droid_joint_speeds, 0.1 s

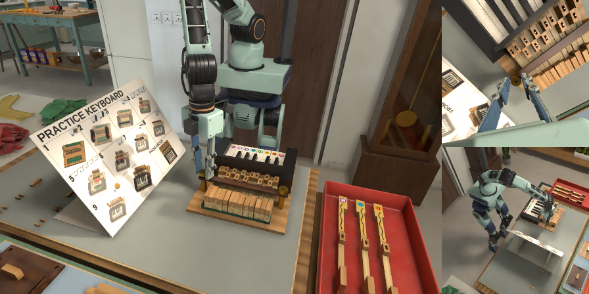R joints 21 50 35 95 -38 45 -128, 566 39 104, 3 1 -100, 35 94 2, 32. Torso joints 437. Base. Camera 1144 308 579, -79 -30 -54, -35 94 0

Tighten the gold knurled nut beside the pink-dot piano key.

[-0.16, -0.11, -0.22, 0.02, 0.21, -0.07, 0.80, 0.92, 0.000, 0.000, 0.000, 0.00]
